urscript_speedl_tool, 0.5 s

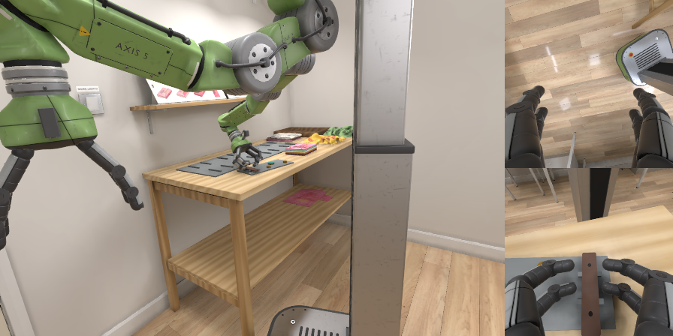R -21 294 1158, 42 74 -53, -78 0 -62, 36, tips 18 -26 131, 18 26 131, -18 26 131, -18 -26 131. L -243 129 327, 0 100 0, 80 0 61, 126, tips 18 74 147, 18 -74 147, -18 -74 147, -18 74 147. Base. Camera 324, -2 25 97, 100 7 0

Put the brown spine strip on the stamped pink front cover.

speedl(in_tool([-0.009, 0.000, 0.014, 0.00, 0.00, 0.00]), a=5) # right
rq_move(183) # right
set_thumb([0.000, 0.000, 0.000]) # right
set_index([0.000, 0.000, 0.000]) # right
set_middle([0.000, 0.000, 0.000]) # right
set_ring([0.000, 0.000, 0.000]) # right
speedl(in_tool([0.000, 0.000, 0.000, 0.00, 0.00, 0.00]), a=5) # left
rq_move(0) # left
set_thumb([0.000, 0.000, 0.000]) # left
set_index([0.000, 0.000, 0.000]) # left
set_middle([0.000, 0.000, 0.000]) # left
set_ring([0.000, 0.000, 0.000]) # left
set_base([0.000, 0.000, 0.000])
